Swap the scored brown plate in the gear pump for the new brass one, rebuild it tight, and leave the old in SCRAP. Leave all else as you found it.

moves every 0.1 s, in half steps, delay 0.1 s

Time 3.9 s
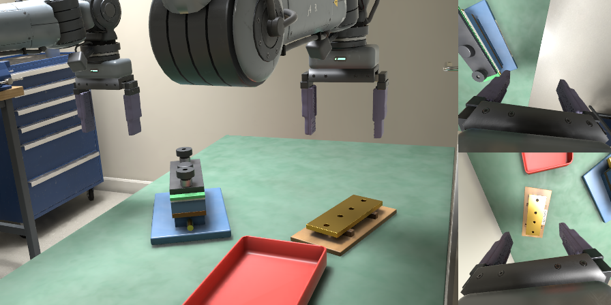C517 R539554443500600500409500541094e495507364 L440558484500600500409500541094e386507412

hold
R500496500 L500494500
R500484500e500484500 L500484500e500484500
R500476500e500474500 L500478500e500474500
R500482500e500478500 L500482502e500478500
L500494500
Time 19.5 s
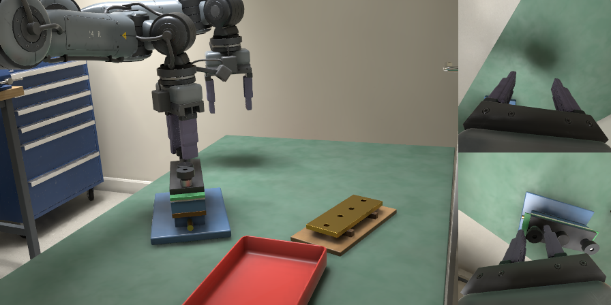C517 R473570478500600500552500415038e427506416 L496562535500600500599500511072e410506527

hold
hold
hold
hold
R500500500500492500500
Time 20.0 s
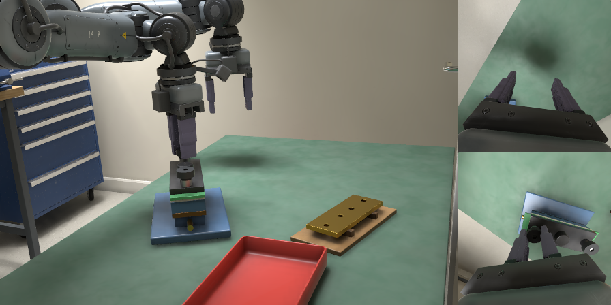C517 R473570478500600500553500415027e427506416 L496562535500600500599500511072e409506527

R500500500500454500500
R500500500500414500500
R500500500500394500500
R500500500500390500500
R500500500500390500500
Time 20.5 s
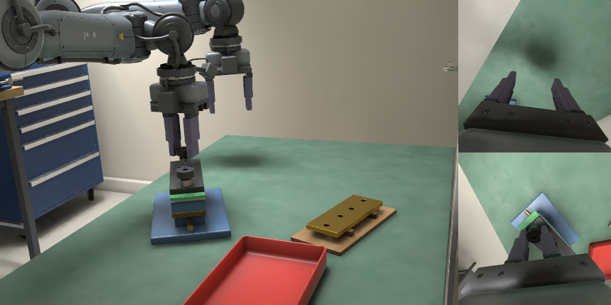C517 R473570478500600500597500474027e425506410 L496562535500600500599500511072e410506527

R500500500500390500500
R500500500500392500500
R500500500500392500500
R500500500500392500500
R500500500500392500500
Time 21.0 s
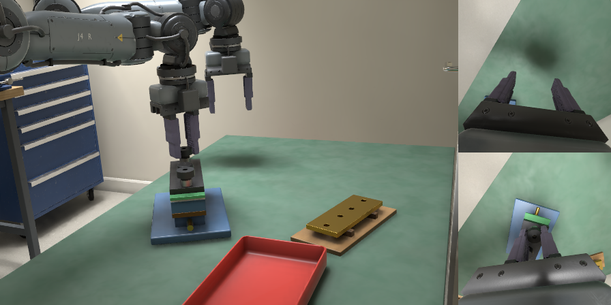C517 R474570478500600500563500578027e423506406 L496562535500600500599500511072e409506527

R500500500500392500500
R500500500500392500500
R500500500500392500500
R500500500500392500500
R500500500500392500500
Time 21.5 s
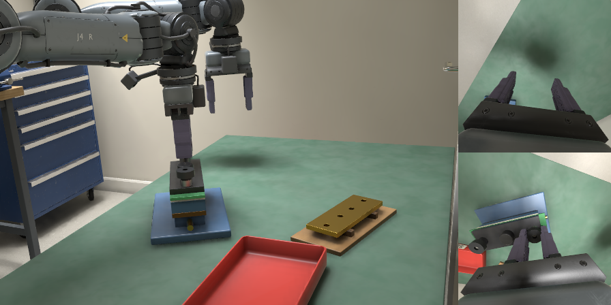C517 R474569478500600500475500597027e421506405 L496562535500600500599500511072e409506527

R500500500500392500500
R500500500500392500500
R500500500500392500500
R500500500500392500500
R500500500500392500500
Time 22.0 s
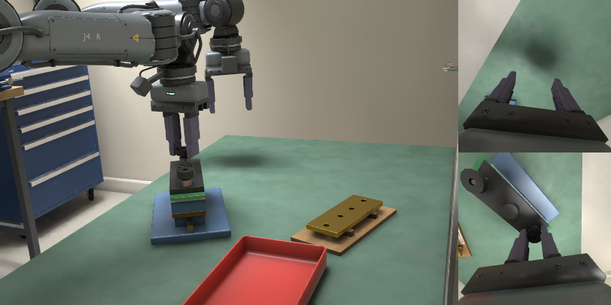C517 R473569478500600500404500527027e422506406 L496562535500600500599500511072e410506527

R500500500500392500500e515502517
R500500498500392500500
R500500498500392500500
R500500500500392500500
R500500500500392500500
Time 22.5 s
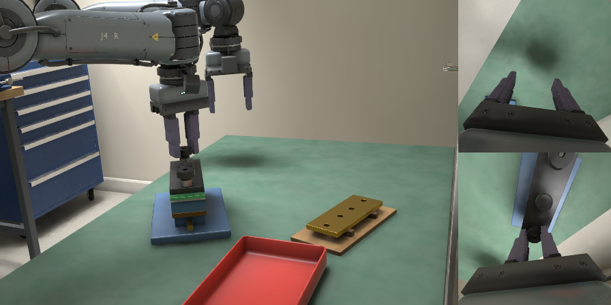C517 R473569478500600500427500431027e426506411 L496562536500600500599500511072e410506527

R500500500500390500500e513500511
R500500500500392500500e508500506
R500500500500392500500e504500504
R500500500500392500500e498500500
R500500500500392500500e498500500
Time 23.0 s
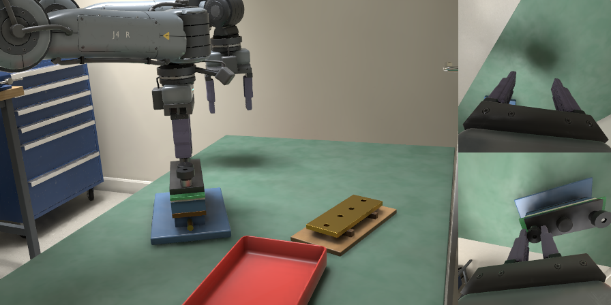C517 R473569478500600500532500405027e428506413 L496562535500600500599500511072e410506527

R500500500500392500500e500500502
R500500500500390500500e500500500
R500500500500390500500e502498500
R500500500500398500500e502498502
R500500500500438500500
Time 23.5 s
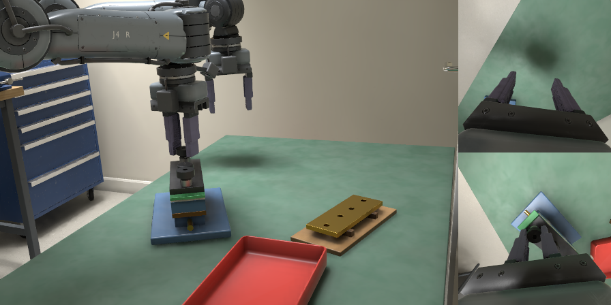C517 R473569478500600500595500468027e428506413 L496562535500600500599500511072e410506527

R500500500500478500500
hold
hold
R500500500500502500511
hold
hold
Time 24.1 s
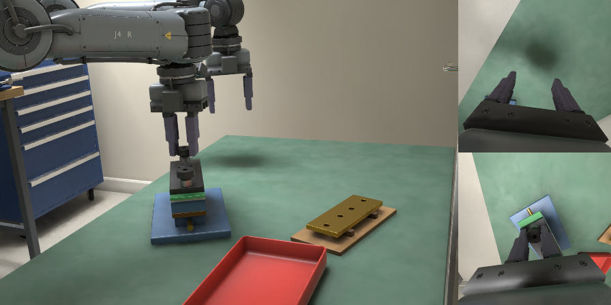C517 R473569478500600500597500477027e428506413 L496562535500600500599500511072e410506527

hold
hold
hold
R500500500500524500500
R500500500500568500500
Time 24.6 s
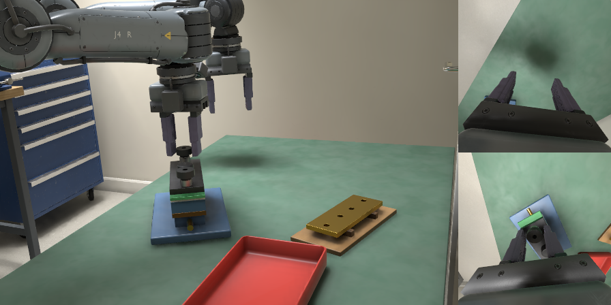C517 R474569478500600500597500475038e428506413 L496562535500600500599500511072e410506527

R500500500500598500500
R500500500500608500500
R500500500500608500500
R500500500500608500500
R500500500500608500500
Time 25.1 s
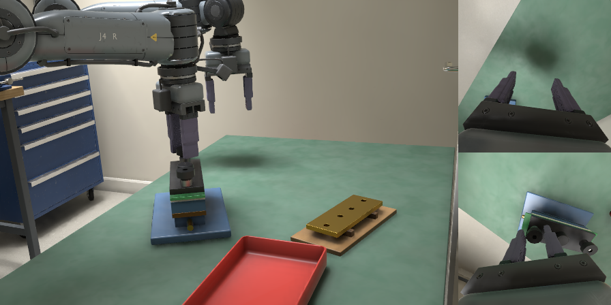C517 R474569478499600500536500407038e423507409 L496562535500600500599500511072e410506527

R500500500500608498500
R500500500500608498500
R500500500500608500500
R500500500500608500500
R500500500500608500500
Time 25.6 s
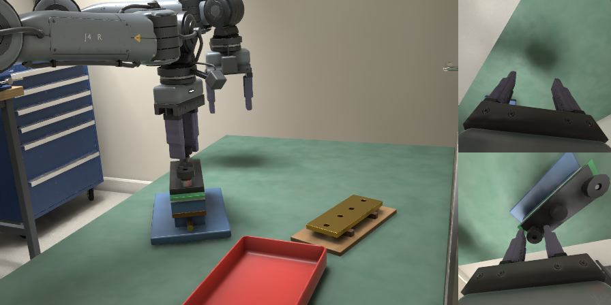C517 R474569478499600500438500422038e421506406 L496562535500600500599500511072e410506527

R500500500500608500500
R500500500500608500500
R500500500500606500500
R500500500500606500500
R500500500498608500500
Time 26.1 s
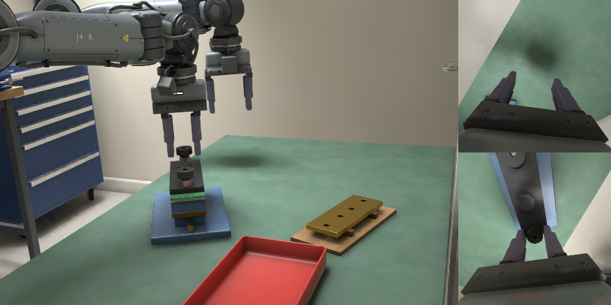C517 R473569478500600501401500514038e421506405 L496562535500600500599500511072e410506527

R500500500498608500500
R502500500500608500500
R500500500500608500500e511500517
R500500500500608500500
R500500500500608500500
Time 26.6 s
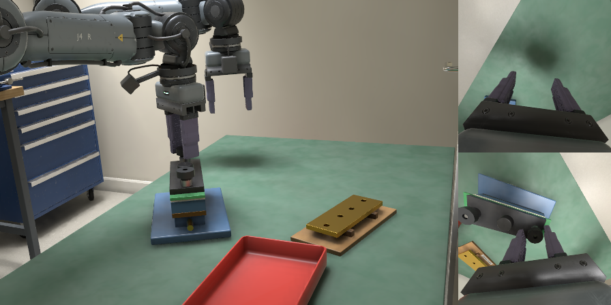C517 R473569478500600500462500592038e424506408 L496562535500600500599500511072e409506527

R500500498500608500500
R500500500498608500500
R500500502498608500500
R502500500500608500500e511500517
R500498500500608500500e503500510
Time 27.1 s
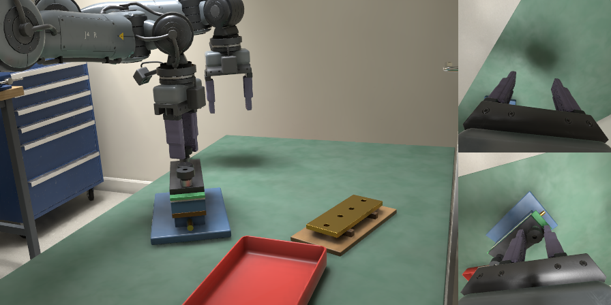C517 R474569479500600500568500573038e426506413 L496562535500600500599500511072e410506527

R498500498500608500500e504500502
R500500500500608500500e502500500
R500500500500608500500e500500498
R502500500500608500500e500498500
R500502500500608500500e500500500
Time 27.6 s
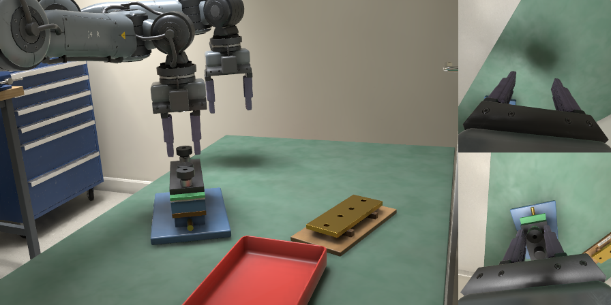C517 R474569478500600500599500489038e427506414 L496562535500600500599500511072e410506527

R498500500500608500500e500500500
R500500498500608500500e500498502
R502500500500584500500
R500500500500540500500
R500500502500510500500
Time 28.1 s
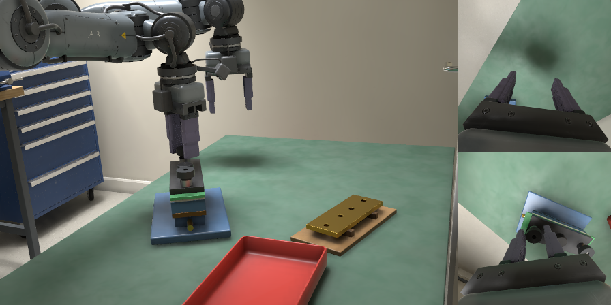C517 R474569478500600500554500416038e427506415 L496562535500600500599500511072e410506527

R500500500
hold
R500500500500500500462
hold
hold
hold
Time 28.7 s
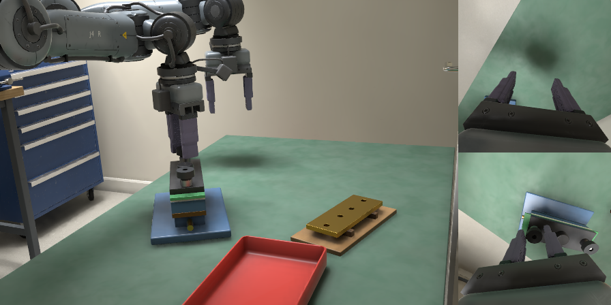C517 R473569478500600500552500415027e427506415 L496562535500600500599500511072e410506527

hold
hold
R500500500500474500500
R500500500500430500500
R500500500500402500500
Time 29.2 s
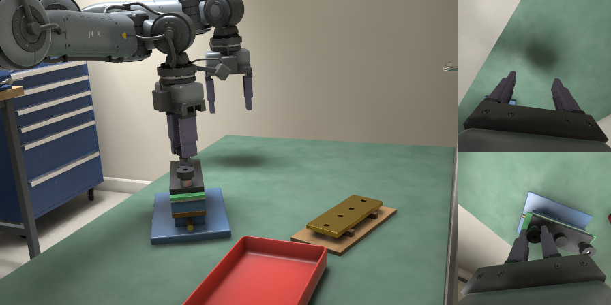C517 R473569478500600500572500430027e427506413 L496562535500600500599500511072e410506527

R500500500500392500500
R500500500500392500500
R500500500500392500500
R500500500500392500500
R500500500500392500500
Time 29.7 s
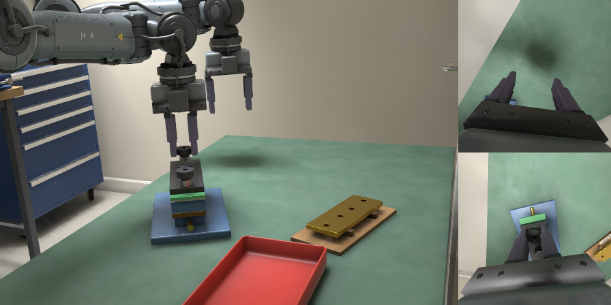C517 R473569478500600500597500526027e424506407 L496562535500600500599500511072e410506527

R500500500500392500500
R500500500500392500500
R500500500500392500500
R500500500500392500500
R500500500500392500500
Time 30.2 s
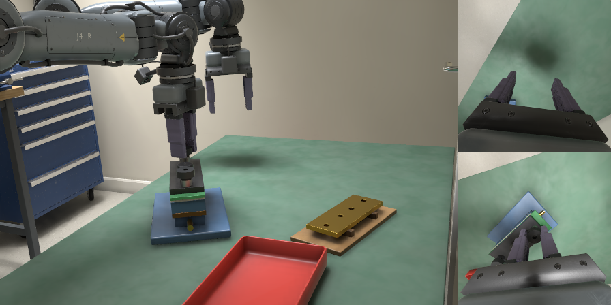C517 R473569478500600500516500599027e422506405 L496562535500600500599500511072e410506527

R500500500500392500500
R500500500500392500500
R500500500500392500500
R500500500500392500500
R500500500500392500500
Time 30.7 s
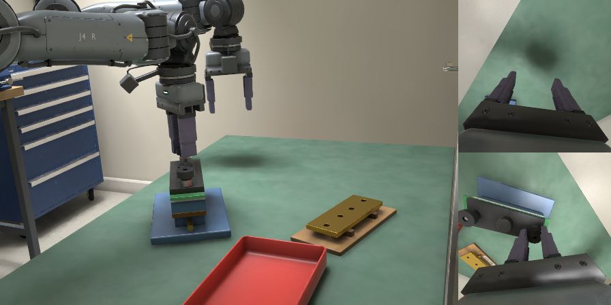C517 R473569478500600500423500564027e421506405 L496562535500600500599500511072e410506527

R500500500500392500500
R500500500500392500500
R500500500500392500500
R500500500500392500500e515502521
R500500500500392500500
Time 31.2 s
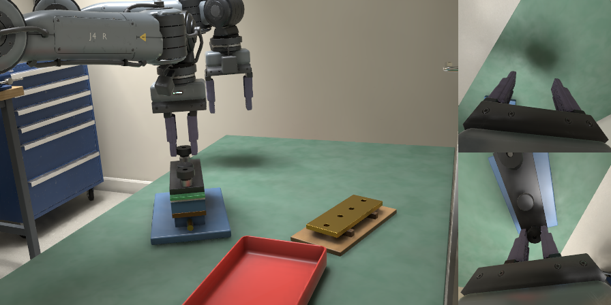C517 R473569478500600500406500466027e423506409 L496562535500600500599500511072e410506527

R500500500500392500500
R500500500500392500500
R500500500500390500500
R500500500500392500500e509498509
R500500500500392500500e500498500
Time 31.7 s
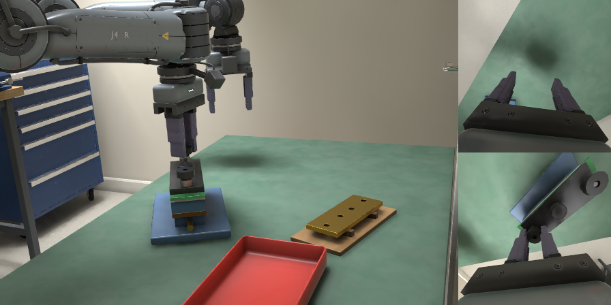C517 R473569478500600500481500402027e427506413 L496562535500600500599500511072e409506527

R500500500500392500500e498500500
R500500500500392500500e496500500
R500500500500392500500e500500500
R500500500500392500500e502500500
R500500500500390500500e498500500
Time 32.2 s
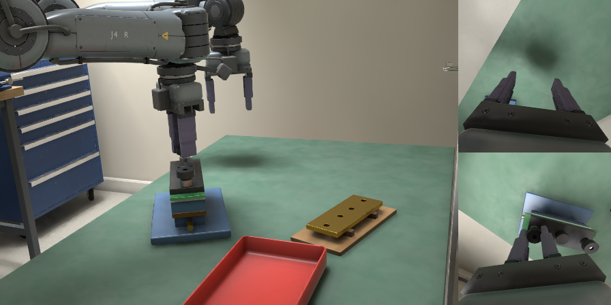C517 R473569478500600500568500426027e427506413 L496562535500600500599500511072e410506527

R500500500500390500500e500500500
R500500500500416500500
R500500500500460500500
hold
hold
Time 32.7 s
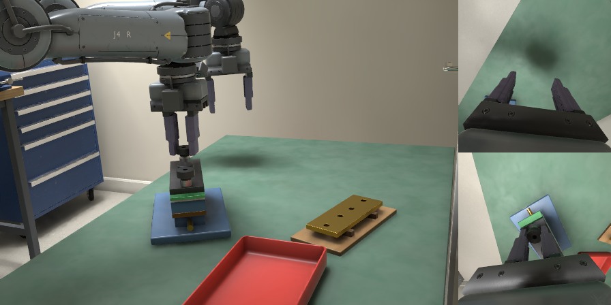C517 R473569478500600500597500477027e428506414 L496562535500600500599500511072e410506527

R500500500500500500511
hold
hold
hold
R500500500500508500500
R500500500500546500500
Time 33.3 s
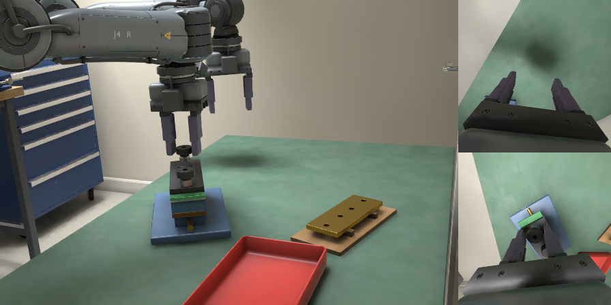C517 R474569478500600500595500470038e428506414 L496562535500600500599500511072e410506527

R500500500500588500500
R500500498500606500500
R500498500500608500500
R500500500500608500500
R498500500500608500500
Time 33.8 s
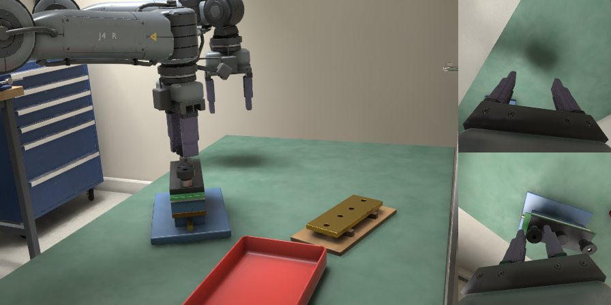C517 R473569478499600500526500403038e423506410 L496562535500600500599500511072e410506527

R498500500500606498500
R500500502500606498500
R502500500500608500500
R500500500500608500500
R500500500500608500500
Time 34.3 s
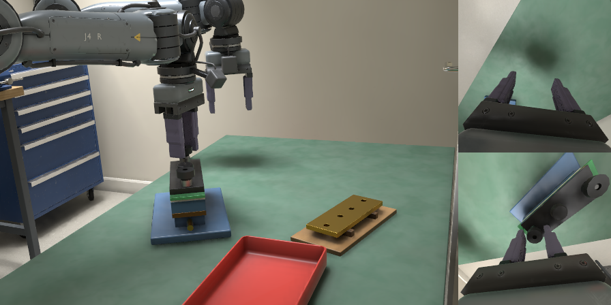C517 R473569478500600500430500428038e421506406 L496562535500600500599500511072e410506527

R500500500500608500500
R500500500500608500500
R500500500500608500500
R500500500500608500500
R500500500500608500500
